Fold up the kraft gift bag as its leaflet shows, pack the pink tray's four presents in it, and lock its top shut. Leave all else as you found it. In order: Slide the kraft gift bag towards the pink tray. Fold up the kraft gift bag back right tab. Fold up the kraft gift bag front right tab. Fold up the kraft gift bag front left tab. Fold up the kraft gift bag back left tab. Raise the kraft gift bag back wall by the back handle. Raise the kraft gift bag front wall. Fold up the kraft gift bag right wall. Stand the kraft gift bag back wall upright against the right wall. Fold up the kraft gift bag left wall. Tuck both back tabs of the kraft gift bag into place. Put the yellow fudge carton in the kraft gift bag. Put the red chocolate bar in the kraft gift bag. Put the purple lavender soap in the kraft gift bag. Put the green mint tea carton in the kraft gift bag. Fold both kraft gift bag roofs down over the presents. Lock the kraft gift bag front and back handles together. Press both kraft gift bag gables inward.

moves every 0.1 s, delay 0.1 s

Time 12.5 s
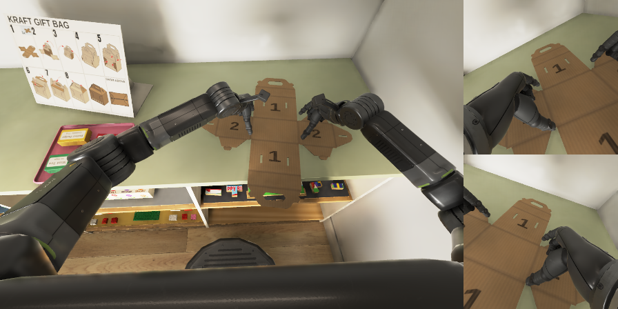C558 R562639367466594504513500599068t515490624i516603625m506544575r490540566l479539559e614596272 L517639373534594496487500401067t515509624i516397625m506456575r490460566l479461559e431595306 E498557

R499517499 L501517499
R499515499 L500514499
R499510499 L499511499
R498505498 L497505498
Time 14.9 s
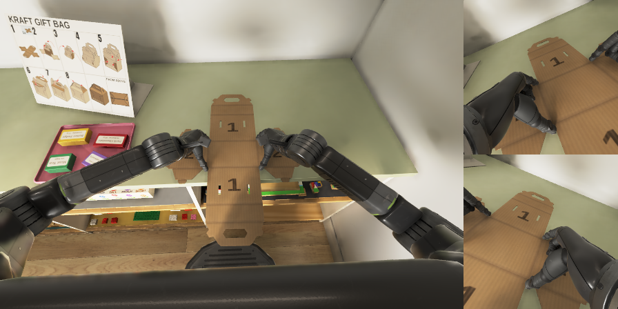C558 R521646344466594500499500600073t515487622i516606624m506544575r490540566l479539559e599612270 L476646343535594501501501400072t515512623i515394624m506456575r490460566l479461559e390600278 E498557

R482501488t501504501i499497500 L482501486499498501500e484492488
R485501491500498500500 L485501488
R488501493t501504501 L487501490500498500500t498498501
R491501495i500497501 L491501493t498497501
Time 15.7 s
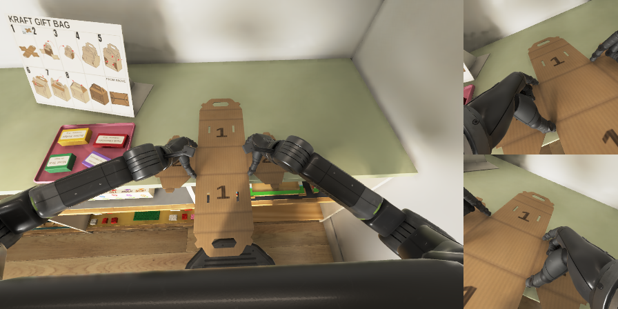C558 R513645339466594499496500600065t516491623i516599625m506544575r490540566l479539559e595615270 L468645337534594501504500400068t514508623i515395624m506456575r490460566l479461559e383596272 E498557

R500482500t500498500i500499501 L500482500t500502500
R501485500t499496500i500506499 L500485500t501504500
Ri500508498
Ri500506498 Lt501502500
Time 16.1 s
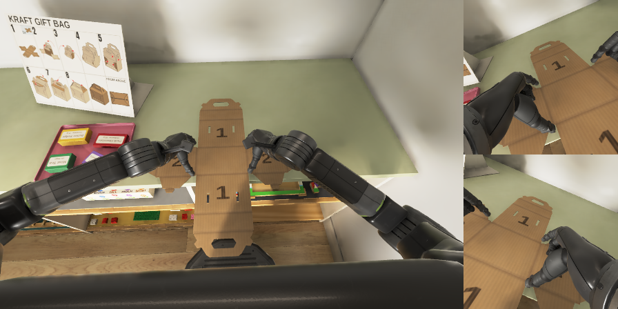C558 R513640339466594499497500600070t516488623i516602625m506544575r490540566l479539559e595614272 L468640337534594502504500400071t514512623i515395623m506456575r490460566l479461559e383594273 E498557

R500500500
Ri500502500
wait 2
R501500500 L502500501
hold
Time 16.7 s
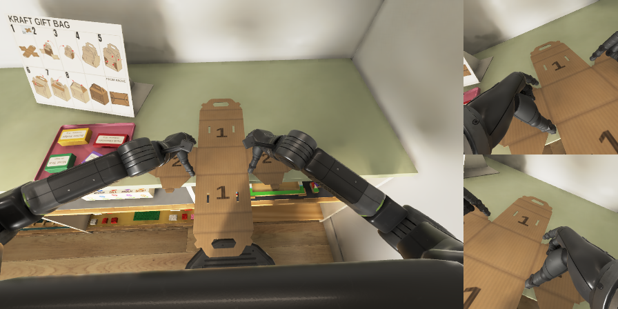C558 R513640339466594499497500600072t516488623i515606624m506544575r490540566l479539559e595614272 L468640337534594502504500400072t515512623i515395623m506456575r490460566l479461559e383595273 E498557

hold
hold
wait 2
R508497502500500502500t499510502i499489502 L521498508499500501500t500490501i500512502
R516496504500500503500 L541497517498500502500t500485501i500517499e537514535
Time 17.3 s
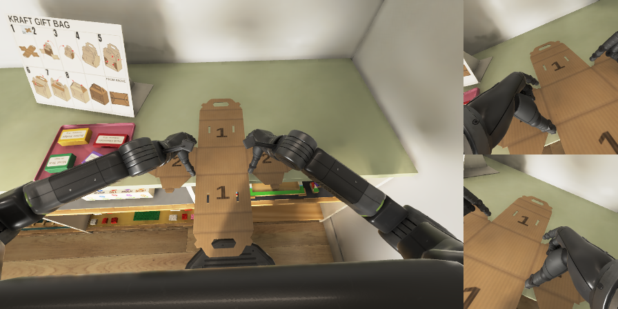C558 R514640339465594499496500600072t516488623i515606624m506544575r490540566l479539559e596613271 L469640338534594502504500400071t515512623i515395623m506456575r490460566l479461559e385596275 E498557

R522497505500500505500i500491501 L555497522498501503500t500485499i500516495e550515543
R523499506500500505500t500504500i500495500 L554500522498500504500t500489493i500513487e552512539
R522500505500500505500t500503500 L553502521498500504500t500488486i501511485e554510535
R521500505500500505500i500498500 L552502520498500503500t501490485i501504493e555506532
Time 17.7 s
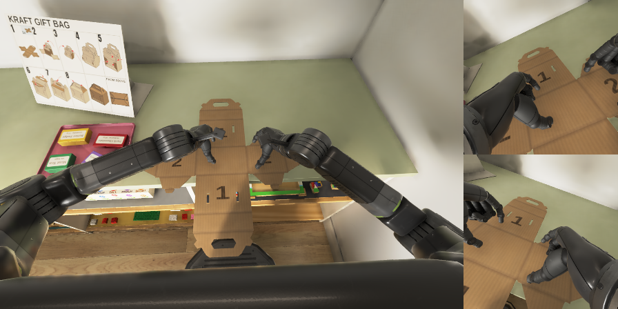C558 R521639341460592499497500600056t515498625i515594625m506544575r490540566l479539559e602610268 L487640345531595499503497400044t515495622i515415619m506456575r490460566l479461559e400600287 E498557

R521500504500500505500 L551501520498500503500t500495491i501503495e555501528
R521501505500500505500t500505501i500493501m500500499r500500499 L552502521498500503500t500499498i500500499e558498525
R521502505500500505500t500500499i500499500r500499500 L553503521498500503500t500496500i501505498m500500498r500500498l500499499e559495521
R520503505500500505500t500502500i500497500r500500499 L552504521499500503500t500498498i500501499m500500499r500500499l500499500e559492517
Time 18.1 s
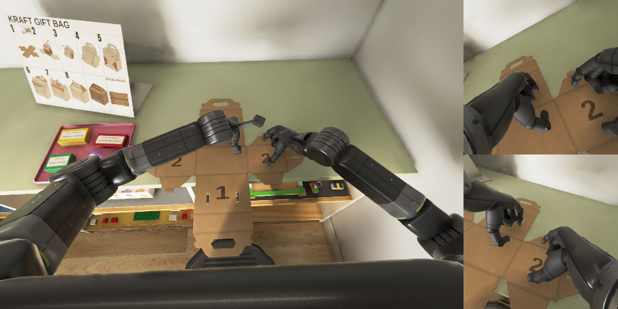C558 R529639343454589499496500600052t515500625i515591626m506544574r490540566l479539559e609606264 L508641353526596495503494400032t516486609i516422609m506456575r490460566l479461559e423601299 E498557

R520503504500500505500t501510500i501490500m500500498r500500498l500501498 L551504520499500503500t500496499i500503499e559487515
R518504504500500505500t500501500i500501500m500500501r500501500l500501500 L547506519499500503500t501500498i500499499m500500501r500500501l500500501e555480515
R511502502i500505500r500500501l500500501 L530503512t500500499e535482511
L511500505500500500500
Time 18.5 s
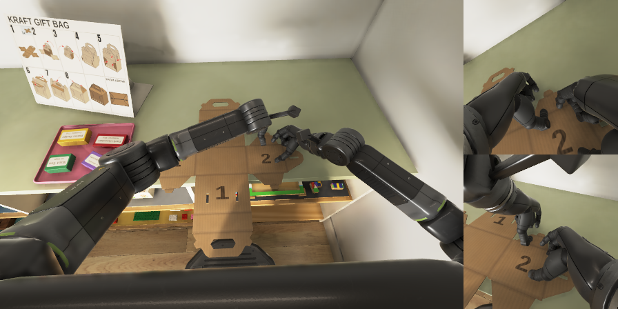C558 R537641345447585498496500600044t515506625i515586626m506544574r490540565l479539559e615600261 L530644362521597492503491400027t516482608i516424607m506456574r490460566l479461559e450594306 E498557

R499499499
hold
hold
hold
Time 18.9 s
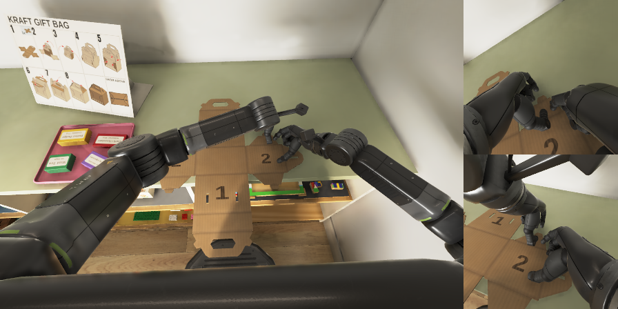C558 R538641345447585498496500600050t515503625i515591626m506544575r490540566l479539560e615600260 L532644362521597492503491400028t516483607i516423607m506456574r490460566l479461560e450594307 E498557

hold
hold
hold
R499506499 L500506499e502498502
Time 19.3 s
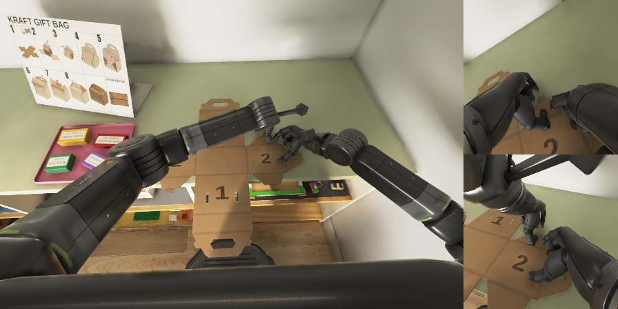C558 R538641345447585498496500600050t515502625i515591626m506544575r490540566l479539560e615600260 L531644362521597492503491400028t516483607i516423607m506456574r490460566l479461560e450594307 E498557

R500512499 L501512499e503495503
R501514499 L501514498e502495503
R500508499 L500510497e501496502
R499508498 L499506495e499498502
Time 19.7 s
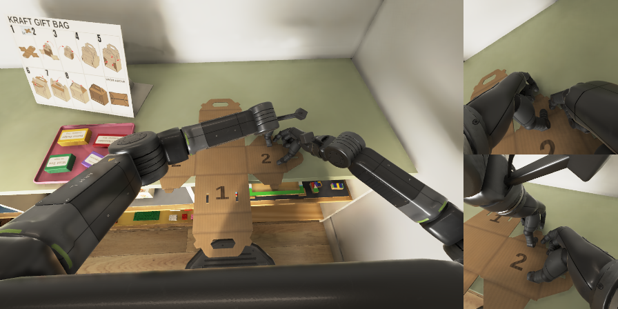C558 R538645345447585499496499600051t517501624i516591626m506544575r490540566l479539560e614601260 L532649362521597492503491400028t516483607i516423607m506456574r490460566l479461560e450592308 E498557

Rt498504500i500498500m500500499 L499501494e498497502
Rt498509500i500492500m500500497r500500497l500501498 L499500492e498498502
Rt498508500i500494500l501500497 L500499493
Rt497506500i499495500m500500497r500500497l501500497 L500498495i499501501
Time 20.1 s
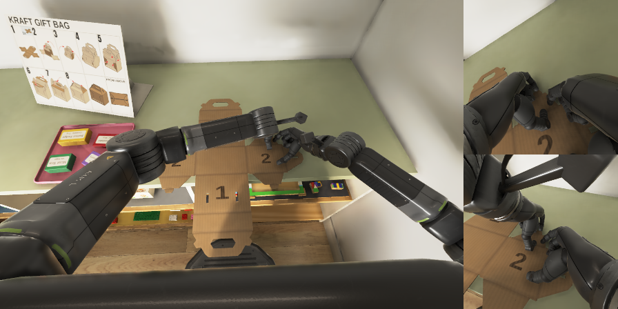C558 R539645346447585499496499600051t518502624i516591626m506544572r490540564l479539558e614601260 L532649360521597493504492400030t516483607i516420607m506456574r490460566l479461560e449591309 E498557

Rt497504500i499497500m500500497r500500497l500500498 L499497496i500503501
Ri499498500r500501498 L499496497i500505500
Rt497503500 L499496497
R498507497499501499500i499499500m500500501r500501501 L500495496i500507499
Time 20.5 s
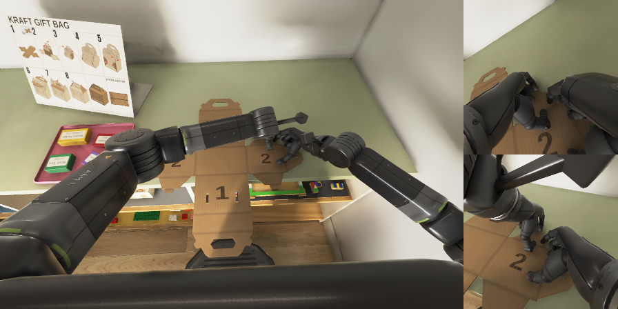C558 R538645346446584499496499600051t518501624i516590625m506544569r490541562l478539556e614601260 L532648359521597493504492400030t516483607i516419609m506456574r490460566l479461560e448591309 E498557

Rr500500501l501500501 L500495495i500508499
Rt497502501i499500500r500500502 L500496492i501509498
Rm500500501 L500498489i501510497
R499507498m500500501l500500501 L500502487i501511497
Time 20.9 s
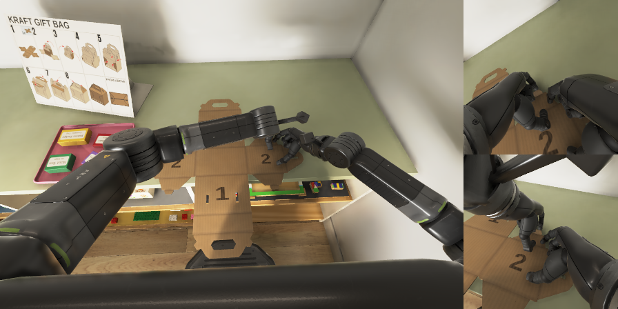C558 R538645345447585499497499600052t518500624i517589625m506544571r490541563l479539557e614601260 L532646358521597493504492400031t516483607i515419609m506456574r490460566l479461560e448591309 E498557

Rm500500502 L501507487
Rr500500501 L501510491i500506500
L500506498i500501500
Rl500500501 Li499499501
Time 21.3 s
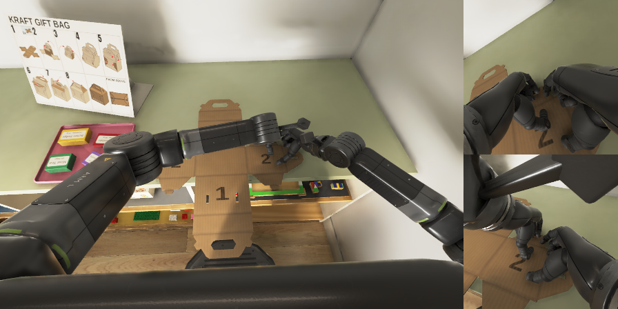C558 R538645346447585499497500600051t518501625i517590626m506544573r490541564l479539558e614601261 L532648354521597493504492400025t516483607i517430606m506456574r490460566l479461560e447593308 E498557

L499501501i499497501
Ri498501500 Li499496502
L499499501i499495502
L499490501i499494502
R499505499 L496481502i499494502
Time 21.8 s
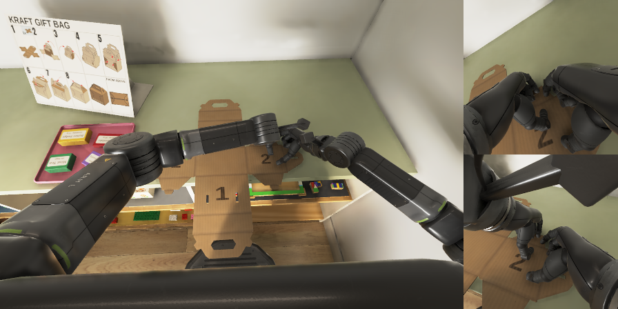C558 R539645346447585499497500600051t518501625i517590626m506544573r490541564l478539559e614601261 L532648355521597492503492400026t516483607i517427607m506456574r490460566l479461560e447593308 E498557

R499498498 L482478497501501500500
R501489498 L467482488503501500500i500499500e462496502
R507484498 L462489473507500500500e457504495
R512484497t499499500i500501500m500500502r500499501l500500501 L470494459511500501500i500501499e465515487
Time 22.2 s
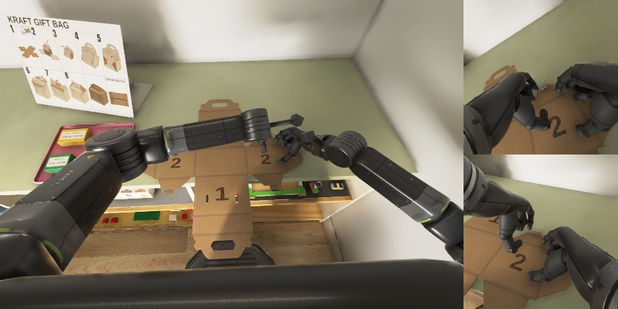C558 R540642344447585498497500600050t515503625i515590626m506544573r490541564l478539559e616599259 L522640350521598497503496400028t516483607i516423608m506456574r490460566l479461560e435591308 E498557

R514490490 L484500447513500501500e480522483
R512495484i500501500r500500501 L499501445515500501500e497522485
R504500480 L513502446515500500500e515521487
R495503480 L525503450514500500500e530520488
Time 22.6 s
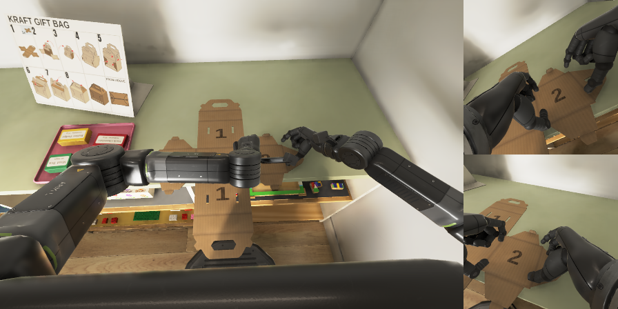C558 R544639340447585499497500600051t515501625i515591626m506544574r490540566l478539559e621594255 L520640330520596517503517401028t516483607i516423607m506456574r490460566l479461560e431600302 E498557

R486504483 L535505458511500500500e544518489
R483505488 L540505467509500501500e548518485
R487503493 L527503482505500501500e532513488
hold
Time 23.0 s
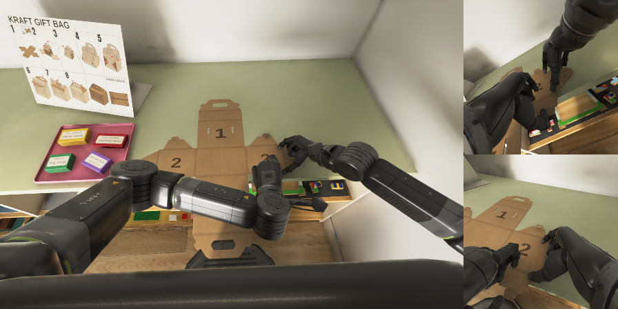C558 R539641334447585499497500600051t515501625i515591626m506544574r490541566l478539559e619597253 L533642317520594529503529404028t516483607i516423607m506456574r490460566l479461560e447607297 E498557

hold
hold
hold
hold
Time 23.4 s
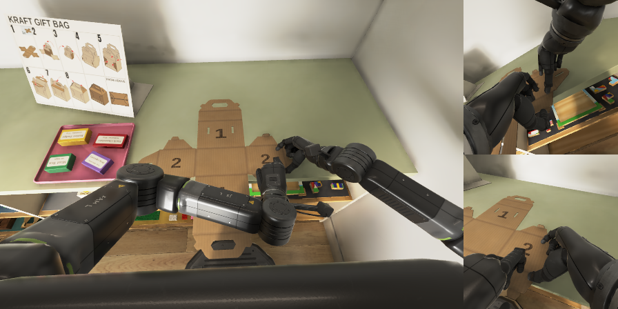C558 R539641334447585499497500600051t515501625i515591626m506544574r490541566l478539559e619598253 L533642317520594529503529404028t516483607i516423607m506456574r490460566l479461560e447607297 E498557

hold
R499500501 L499500500
hold
hold
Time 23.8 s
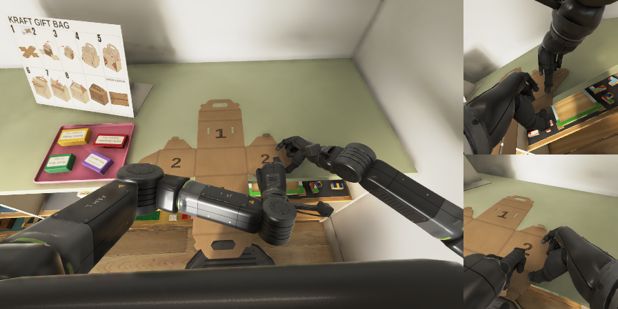C558 R539641334447585499497500600051t515501625i515591626m506544574r490541566l478539559e619598253 L533642317520594529503529404028t516483607i516423607m506456574r490460566l479461560e447607297 E498557

hold
R498507500 L498508500
R497513500500499500500 L498517499500499500500
R497514499 L498521500
R499507500 L499517502
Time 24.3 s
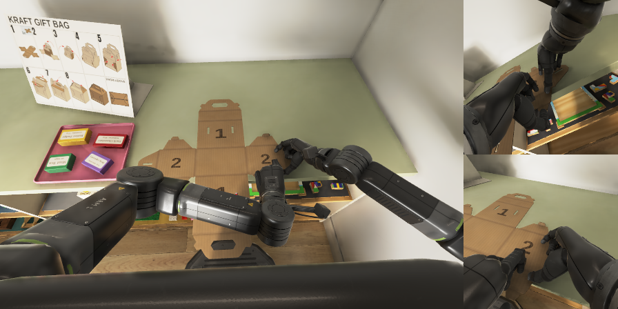C558 R538644335447585498496500600053t516500625i515591626m506544574r490541566l478539559e618599253 L533648317519594529504529404028t516483607i516423607m506456574r490460566l479461560e447609295 E498557

Rt499502500 L499510506
L499504508
L498497507497500499500
L498493504494500499500
